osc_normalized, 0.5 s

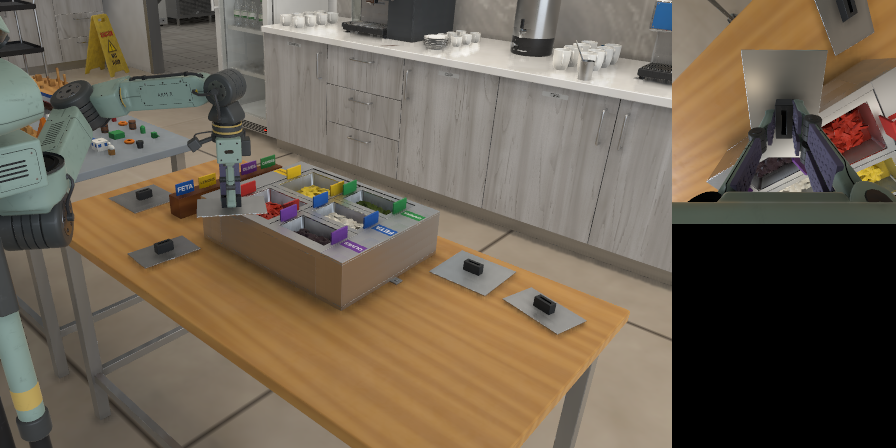R 625 -51 198, -1 0 -100, 58 81 0, 20. Base. Camera -127 -1065 750, 66 61 -44, 68 -73 2

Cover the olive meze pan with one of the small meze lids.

[0.462, -0.481, 0.080, 0.005, 0.003, -0.865, 1.00, 0.000, 0.000, 0.000]
